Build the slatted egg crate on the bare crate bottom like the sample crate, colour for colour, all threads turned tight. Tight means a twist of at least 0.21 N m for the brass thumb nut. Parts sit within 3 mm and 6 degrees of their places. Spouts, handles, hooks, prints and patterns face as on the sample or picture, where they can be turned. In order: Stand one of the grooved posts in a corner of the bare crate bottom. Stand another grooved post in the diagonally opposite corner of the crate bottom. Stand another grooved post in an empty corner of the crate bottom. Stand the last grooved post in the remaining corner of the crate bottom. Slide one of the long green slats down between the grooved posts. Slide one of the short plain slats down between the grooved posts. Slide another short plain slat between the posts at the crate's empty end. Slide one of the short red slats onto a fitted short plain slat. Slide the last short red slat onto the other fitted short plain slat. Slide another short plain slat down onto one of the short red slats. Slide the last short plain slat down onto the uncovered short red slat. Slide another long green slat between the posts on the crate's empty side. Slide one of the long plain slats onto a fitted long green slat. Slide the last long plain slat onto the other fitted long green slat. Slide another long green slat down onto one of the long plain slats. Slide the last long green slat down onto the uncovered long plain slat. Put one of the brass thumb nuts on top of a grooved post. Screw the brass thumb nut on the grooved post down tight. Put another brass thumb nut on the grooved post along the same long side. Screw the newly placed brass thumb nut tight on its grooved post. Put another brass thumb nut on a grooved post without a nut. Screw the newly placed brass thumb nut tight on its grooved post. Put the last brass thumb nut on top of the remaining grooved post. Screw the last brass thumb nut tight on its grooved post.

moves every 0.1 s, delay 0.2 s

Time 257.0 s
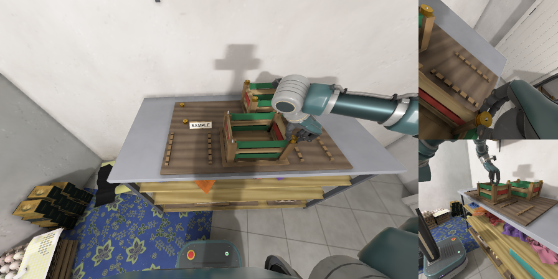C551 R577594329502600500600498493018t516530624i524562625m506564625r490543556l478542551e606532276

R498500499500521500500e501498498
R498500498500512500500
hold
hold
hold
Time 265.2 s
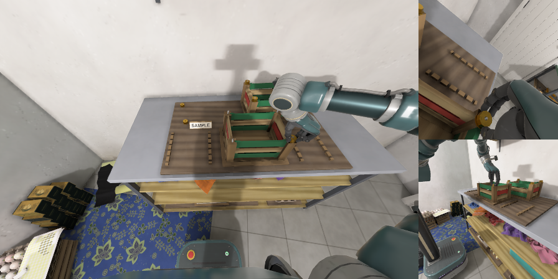C550 R576595330502600500600498500021t508530623i524565625m506566625r490543556l478542551e606531277

Rt505490501i500508500m500507500r500498504l500499504
Rt504492501i500505500r500499504l500499503
Rt503497501m500502501r500499507l501499505
Rl501499504
Rt501501500r500499505l501499504
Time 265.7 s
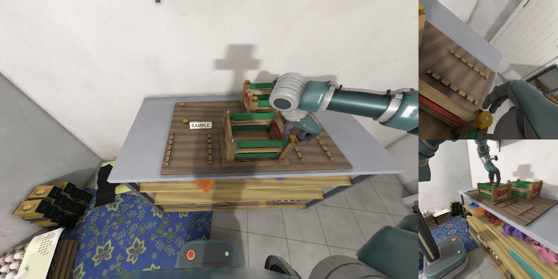C550 R576595330501600500600499499038t513520624i524573625m506573625r490541560l478540554e606531276

hold
Rt501500500
R498499499l500500501
R498493499
R496486500
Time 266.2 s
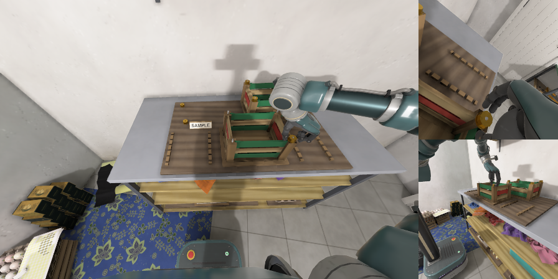C550 R576594330501600500600499499037t515521624i524573625m506573626r490540566l479539559e606531276

R490480504500497500500
R481477509499494500500e499489497
R468481516500491500500e490481506
R458487521500488500500e485484513
R453492524500486500500e483493517
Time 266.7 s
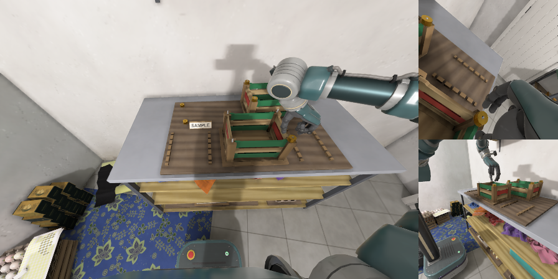C550 R569585334501600500600499507037t515521624i524573625m506573626r490540566l479539560e600524281

R453495524500485500500e483496516
R453497524500484500500e483497515
R453499524500484501500e484499514
R453501524501483501500e484502513
R453502525501483500500e484503512
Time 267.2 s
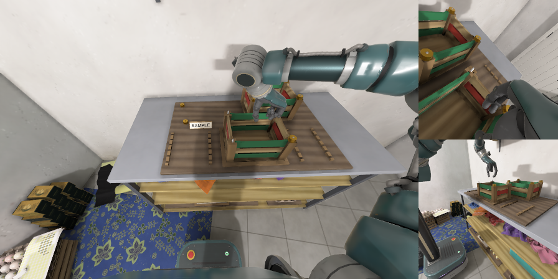C550 R544582347502600499594499535037t515521624i524573625m506573626r490540566l479539560e583519295

R453503524500483500500e484504512
R453504524500482501500e485505511
R454506524501482501500e486507510
R454508524501482500500e486509509
R454509525501482500500e487515510
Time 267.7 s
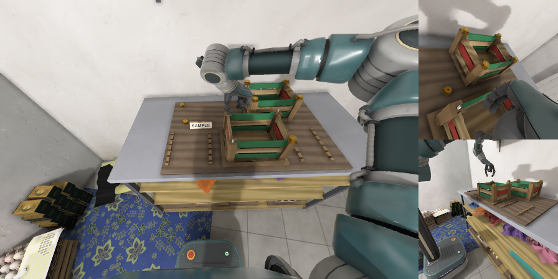C550 R519584361501600499577499564037t515521624i524573625m506573626r490540566l479539560e566519305

R454511524501482500500
R455513524501483501500
R455514524501483501500
R456517524501483500500
R457520523500483500500e485516506
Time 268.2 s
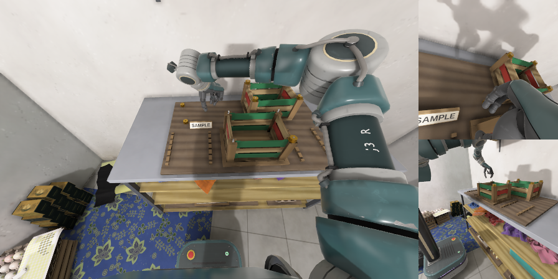C551 R495590374501600500552499585037t515521624i524573625m506573626r490540566l479539560e549527312

R459524522500484501500e484518506
R461527521501484501500e486521505
R464533520501485500500
R468536518501486500500
R476539513501487501500
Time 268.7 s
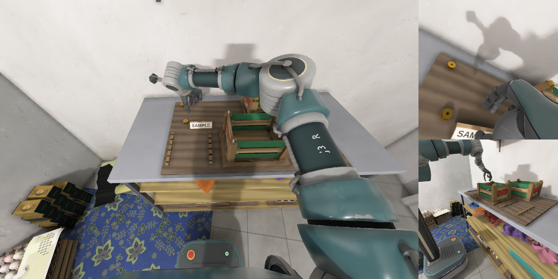C551 R474603385502600500524500597037t515521624i524573625m506573626r490540566l479539560e531538315

R485537509501489501500
R492531505501492500500
R496523503501495500500e512508501
R498512501e514501501
R499504500500500500500
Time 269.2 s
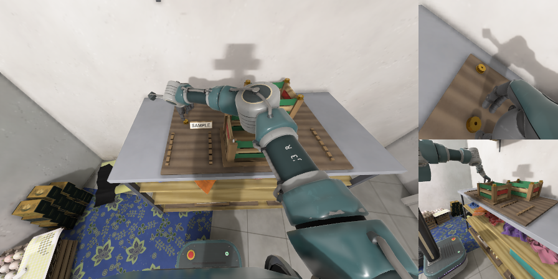C551 R466620389501600500506499600037t515521624i524573625m506573626r490540566l479539560e525550315

hold
hold
R500506500
R500511499
R500515499
R499515500
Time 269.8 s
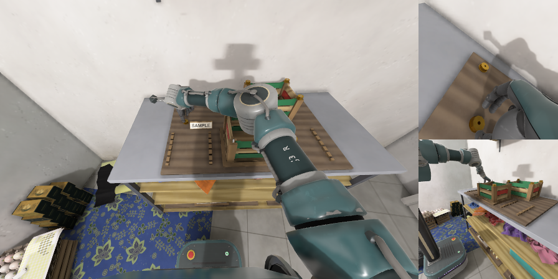C551 R466623389501600500506500600037t515521624i524573625m506573626r490540566l479539560e525552315

R499513500
R499510500
R499506500
hold
hold
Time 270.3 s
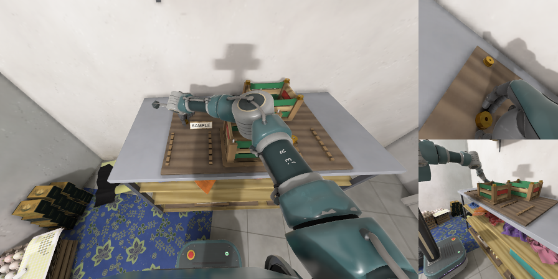C551 R466628389501600500506499600037t515521624i524573625m506573625r490540566l479539560e524555315

R498503500500499500500t500504500i500496500m500495500
hold
Ri500495500m500495500
R499504500t501505500i500495500m500495500
Rm500495500
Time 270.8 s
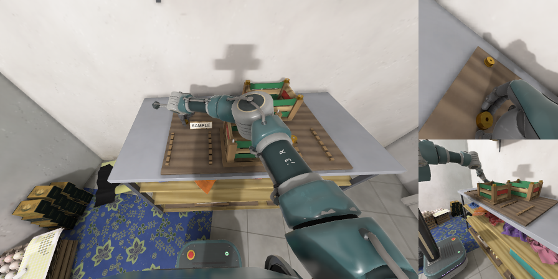C550 R466628389501600501505499600032t514522624i524569625m506568625r490540566l479539560e524555315

Rt501505500i500495500m500495500
Rt501506500i500495500m500494500
Rt501507500i500495500m500494500
Rt501508500i500495500m500494500
Rt501509499i500495500m500494499
